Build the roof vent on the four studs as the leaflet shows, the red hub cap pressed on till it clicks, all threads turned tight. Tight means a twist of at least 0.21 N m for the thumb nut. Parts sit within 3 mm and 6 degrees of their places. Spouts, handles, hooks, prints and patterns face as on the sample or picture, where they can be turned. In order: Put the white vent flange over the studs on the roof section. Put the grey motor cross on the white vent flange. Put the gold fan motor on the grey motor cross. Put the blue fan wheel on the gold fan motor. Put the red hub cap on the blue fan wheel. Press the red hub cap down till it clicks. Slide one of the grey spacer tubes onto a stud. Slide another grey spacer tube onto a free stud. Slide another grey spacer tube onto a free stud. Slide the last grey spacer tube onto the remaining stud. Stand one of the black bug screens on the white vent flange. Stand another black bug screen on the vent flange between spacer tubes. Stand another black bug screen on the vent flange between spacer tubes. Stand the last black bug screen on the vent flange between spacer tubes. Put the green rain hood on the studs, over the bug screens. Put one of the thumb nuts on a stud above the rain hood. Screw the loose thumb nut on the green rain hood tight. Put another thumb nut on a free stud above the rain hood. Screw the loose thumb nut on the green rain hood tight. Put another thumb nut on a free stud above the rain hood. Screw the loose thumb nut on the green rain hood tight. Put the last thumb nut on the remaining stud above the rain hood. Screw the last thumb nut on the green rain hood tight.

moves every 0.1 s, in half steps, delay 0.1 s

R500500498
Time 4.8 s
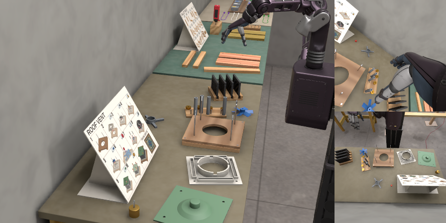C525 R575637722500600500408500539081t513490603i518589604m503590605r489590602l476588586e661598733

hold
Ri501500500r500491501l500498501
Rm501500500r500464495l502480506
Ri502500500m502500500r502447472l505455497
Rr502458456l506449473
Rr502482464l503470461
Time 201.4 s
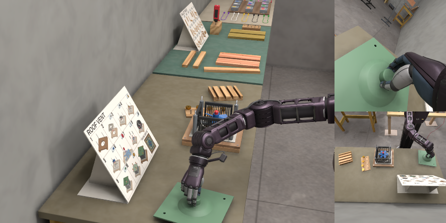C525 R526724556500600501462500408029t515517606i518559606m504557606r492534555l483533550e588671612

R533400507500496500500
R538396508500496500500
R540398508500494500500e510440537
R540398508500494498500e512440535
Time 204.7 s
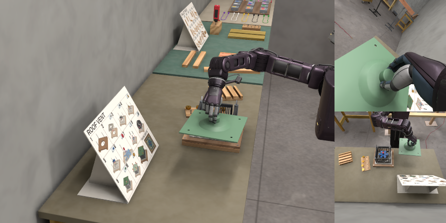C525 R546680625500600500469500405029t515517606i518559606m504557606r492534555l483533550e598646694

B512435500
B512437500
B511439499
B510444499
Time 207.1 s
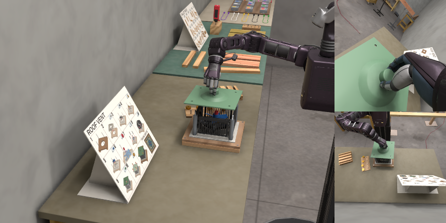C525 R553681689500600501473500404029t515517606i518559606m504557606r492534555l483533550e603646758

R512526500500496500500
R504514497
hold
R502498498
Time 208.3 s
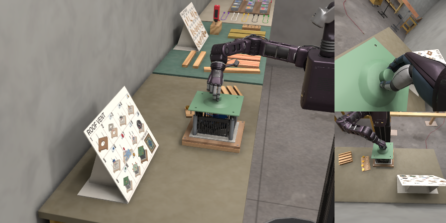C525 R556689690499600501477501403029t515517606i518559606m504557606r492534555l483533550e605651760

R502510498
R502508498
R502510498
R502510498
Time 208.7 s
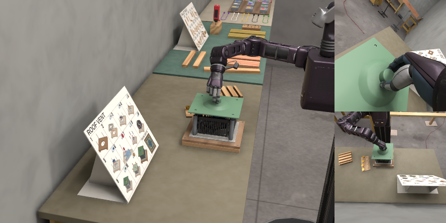C525 R556691690499600501477501403029t515517606i518559606m504557606r492534555l483533550e605652761

R502510498
R502510498
R502510498
R502510498
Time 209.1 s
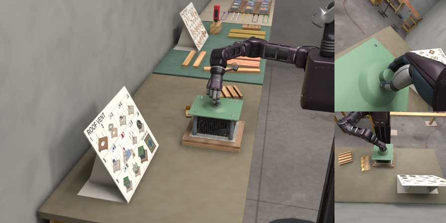C525 R556694690499600501477501403029t515517606i518559606m504557606r492534555l483533550e605654761

R502510498
R501510496
R501508496
hold
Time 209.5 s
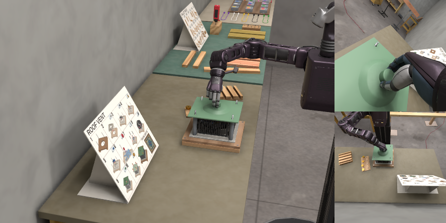C525 R556696690499600501477501403029t515517606i518559606m504557606r492534555l483533550e605655761

hold
R502498498
hold
hold
hold
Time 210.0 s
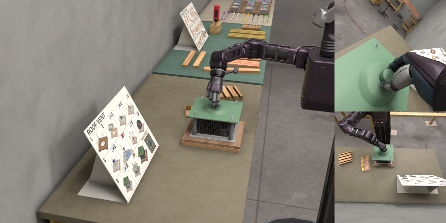C525 R556696690499600501477501403029t515517606i518559606m504557606r492534555l483533550e605655761

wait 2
R502500498t498503499i500495499m500499499
Rt499500500i500499500m500499500
Rt500498500i500502500m500502500
Rt501497500i499505500m500504500
Rt500492499i500510499m500512499
Rt498494499i501508499m501510499
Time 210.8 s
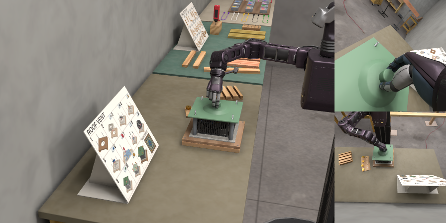C525 R556696690499600501477501403034t515514606i518562606m504559606r492534555l483533550e605655761

Rt498498499i502504499m501506499
Rt498502500i502500500m501501500
Rt499502500
Rm500499500
R502492498
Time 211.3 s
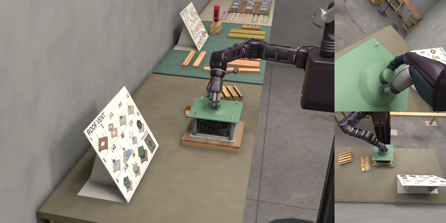C525 R556696690499600501477501403046t513510605i520568605m505569605r492534555l483533550e605655761

R502480498
R505462507500498500500
R510444527500492500500
R517448556500486500500
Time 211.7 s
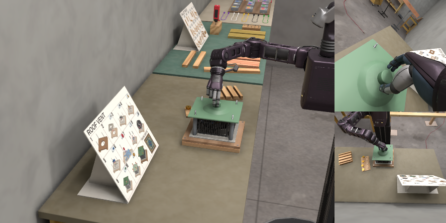C525 R556693690499600501477501403045t513510605i520568606m505568605r492534555l483533550e605654761

R526472585500480500500
R532504602500476500500
R533524608502474498500
R531536608502474498500
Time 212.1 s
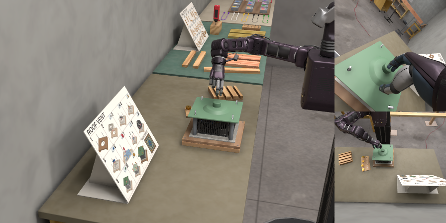C525 R561687706499600500489500401045t513510605i520568606m505568605r492534555l483533550e611654769

R530542602502476498500
R530550602500476500500
R530554599500478500500e544466537
R530560597500478500500
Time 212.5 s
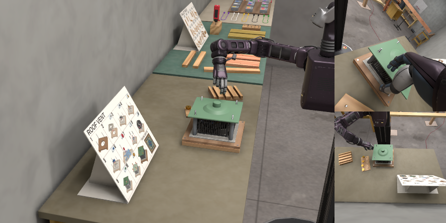C525 R567695727499600500506500400045t513510605i520568606m505568605r492534555l483533550e621660778

R527564595502480500500
R525580583502480498500e514490512
R520590572502482500500e500476502
R514594552502488502500e495498497
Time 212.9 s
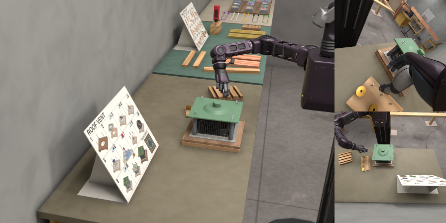C525 R572709745500600500521500402045t513510605i520568606m505568605r492534555l483533550e627656783

R511596529e491534493
R506582509500496500500
R502560502
R502534498
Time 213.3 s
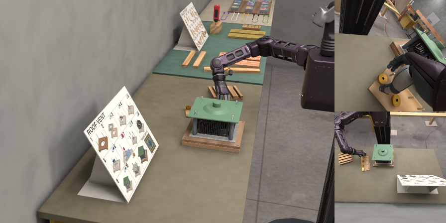C525 R574727753500600500526500403045t513510605i520568606m505568605r492534555l483533550e625659781

hold
hold
hold
hold
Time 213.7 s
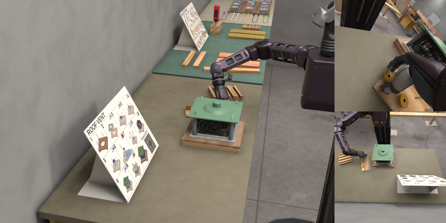C525 R574731753500600500527500404045t513510605i520568606m505568605r492534555l483533550e625661781

hold
R500498498
hold
hold
R502498498
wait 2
Rt501508500i498494500m498494500
Rt501515500i498491501m498492501
Ri499491501m499492501
Ri499490500m500491500
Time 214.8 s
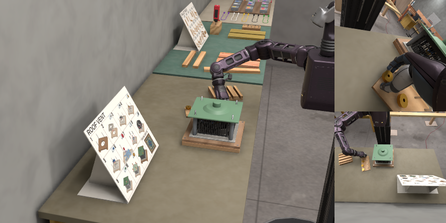C525 R574731753500600500527500404033t514517605i518563606m503563606r492534555l483533550e625661781

Ri500493499m500493499
Rt501505499i499490497m500495499
Rt501508498i499490497m500493498
Rt501510497i499489496m500492497
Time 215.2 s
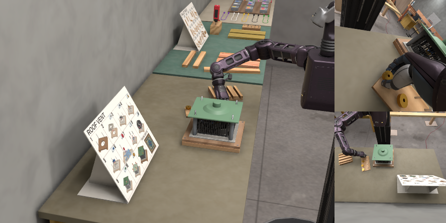C525 R574731753500600500527500404022t514522605i518556606m503556606r492534555l483533550e625661781

Rt500512497i500488496m501492497
Rt500515496i500487496m501492497
Rt500518495i500489497m501494497
hold
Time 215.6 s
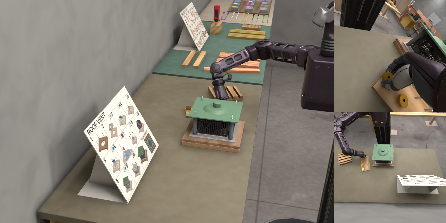C525 R574731753500600500527500404020t514520605i518553605m504552605r492534555l483533550e625661781

hold
R502486498
R502470498
R501442494
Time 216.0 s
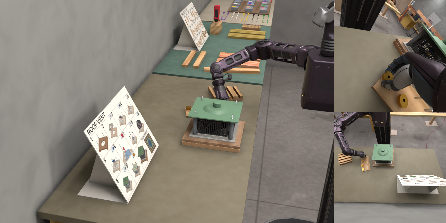C525 R574730753500600500527500404020t514521605i519553605m504553605r492534555l483533550e625661781

R500418490
R501398480
R501392465
R500396449500498500500e493428493
